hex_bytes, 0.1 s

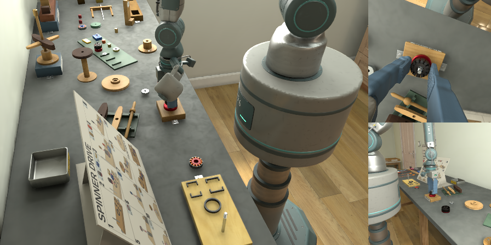R -28 651 888, 1 100 -1, 28 -1 -96, 39. Base. Camera 704, 1 64 77, 100 -2 0

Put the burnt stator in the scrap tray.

80381679A800800800AD2800800800
